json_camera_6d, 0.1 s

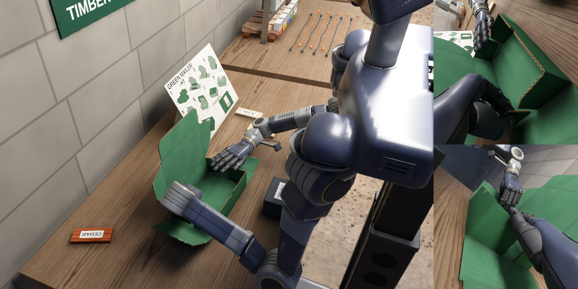R 47 115 1304, -43 89 14, -49 -10 -87, 27, tips 49 106 74, 26 142 99, 4 154 102, -17 145 97, -39 121 88. L -95 212 1108, -28 65 70, -43 57 -70, 0, tips 15 -37 123, 21 -51 124, 4 -52 125, -13 -53 122, -28 -50 109. Base. Camera 1767, -1 -78 -63
{"right": {"position": [0.047, 0.115, 1.304], "rotation": [0.760, 0.438, -0.480, -0.492, -0.096, -0.865], "gripper": 0.027, "thumb": [0.049, 0.106, 0.074], "index": [0.026, 0.142, 0.099], "middle": [0.004, 0.154, 0.102], "ring": [-0.017, 0.145, 0.097], "little": [-0.039, 0.121, 0.088]}, "left": {"position": [-0.095, 0.212, 1.108], "rotation": [0.859, 0.499, -0.114, -0.426, 0.573, -0.700], "gripper": 0.000, "thumb": [0.015, -0.037, 0.123], "index": [0.021, -0.051, 0.124], "middle": [0.004, -0.052, 0.125], "ring": [-0.013, -0.053, 0.122], "little": [-0.028, -0.050, 0.109]}, "base": [0.000, 0.000, 0.000]}

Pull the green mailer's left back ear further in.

{"right": {"position": [0.048, 0.120, 1.308], "rotation": [0.761, 0.423, -0.492, -0.506, -0.088, -0.858], "gripper": 0.029, "thumb": [0.050, 0.104, 0.076], "index": [0.027, 0.144, 0.096], "middle": [0.004, 0.154, 0.102], "ring": [-0.018, 0.145, 0.097], "little": [-0.040, 0.123, 0.084]}, "left": {"position": [-0.095, 0.212, 1.109], "rotation": [0.860, 0.498, -0.114, -0.425, 0.573, -0.701], "gripper": 0.000, "thumb": [0.017, -0.048, 0.120], "index": [0.020, -0.046, 0.122], "middle": [0.005, -0.048, 0.123], "ring": [-0.012, -0.051, 0.121], "little": [-0.028, -0.050, 0.109]}, "base": [0.000, 0.000, 0.000]}
